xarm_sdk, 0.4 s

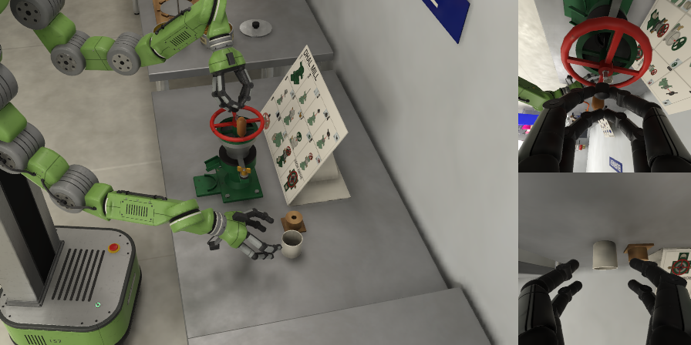R 749 -281 76, 81 22 -54, -26 97 0, 73, tips 19 -44 147, 18 44 147, -18 45 147, -18 -44 147. L 650 -17 302, 30 -55 -78, 87 49 -1, 15, tips 19 12 146, 18 -19 147, -18 -7 143, -18 5 143. Base. Camera 761 -1245 1290, -3 70 -71, 100 5 1
right.set_servo_cartesian([749.0, -280.8, 76.4, 179.7, 57.0, -165.2])
right.set_gripper_position(490)
right.move_thumb(18.8, -44.3, 146.5)
right.move_index(18.4, 44.3, 146.7)
right.move_middle(-18.4, 44.5, 147.0)
right.move_ring(-18.4, -44.1, 146.7)
left.set_servo_cartesian([650.0, -16.6, 302.4, -179.0, 38.7, 120.1])
left.set_gripper_position(101)
left.move_thumb(18.6, 11.6, 146.1)
left.move_index(18.4, -19.4, 147.0)
left.move_middle(-18.4, -6.6, 143.5)
left.move_ring(-18.4, 4.9, 143.5)
base.move(0.0, 0.0, 0.0)

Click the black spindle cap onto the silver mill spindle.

right.set_servo_cartesian([748.3, -280.8, 77.0, 179.6, 57.1, -165.2])
right.set_gripper_position(492)
right.move_thumb(18.8, -44.5, 146.5)
right.move_index(18.4, 44.6, 146.7)
right.move_middle(-18.4, 44.8, 147.0)
right.move_ring(-18.4, -44.8, 146.5)
left.set_servo_cartesian([656.1, -18.1, 296.7, -180.1, 39.3, 120.4])
left.set_gripper_position(5)
left.move_thumb(18.6, 6.1, 143.6)
left.move_index(18.4, -10.4, 144.5)
left.move_middle(-18.4, -6.6, 144.0)
left.move_ring(-18.4, 4.9, 144.0)
base.move(0.1, -0.2, 0.0)
